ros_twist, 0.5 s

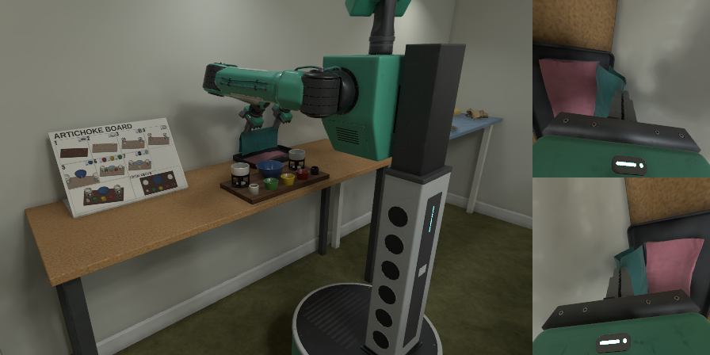R 749 -172 149, 57 -1 -82, -82 1 -57, 2. L 749 15 148, 57 0 -82, 82 0 57, 2. Base. Camera -588 986 523, 72 -59 -35, -64 -77 -1

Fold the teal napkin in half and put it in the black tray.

right_twist: {linear: {x: 0.006, y: 0.001, z: -0.016}, angular: {x: 0.00, y: 0.00, z: 0.00}}
right_gripper: {position: 0.000}
left_twist: {linear: {x: 0.006, y: -0.001, z: -0.016}, angular: {x: 0.00, y: 0.00, z: 0.00}}
left_gripper: {position: 0.000}
cmd_vel: {linear: {x: 0.000, y: 0.000}, angular: {z: 0.000}}
